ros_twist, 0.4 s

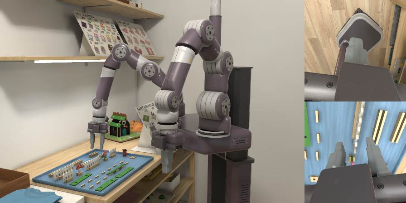R 413 -325 108, 10 3 -99, 90 -43 8, 38. L 300 299 193, 0 0 -100, 48 -88 0, 0. Base. Camera 685 1183 550, -35 -93 -14, -93 36 -1

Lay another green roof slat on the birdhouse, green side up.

right_twist: {linear: {x: 0.097, y: 0.215, z: -0.056}, angular: {x: 0.43, y: -0.13, z: -0.42}}
right_gripper: {position: 0.038}
left_twist: {linear: {x: 0.000, y: 0.001, z: 0.000}, angular: {x: 0.00, y: 0.00, z: 0.00}}
left_gripper: {position: 0.000}
cmd_vel: {linear: {x: 0.000, y: 0.000}, angular: {z: 0.000}}
